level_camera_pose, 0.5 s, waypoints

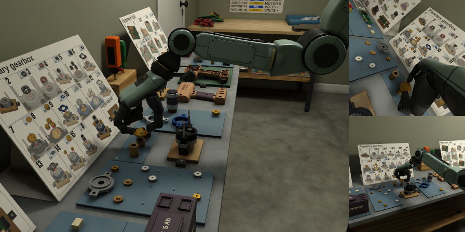R -94 402 772, 0 100 0, -96 0 -28, 18, tips 22 30 130, 23 80 132, 9 53 77, -13 50 69. Camera 437, 0 42 91, 100 0 0
R477601443500600500404500472018t500500500i500500500m500500500r500500500

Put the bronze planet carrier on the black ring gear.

R488589441500600499404500472003t500508497i501490496m500500499r500501499
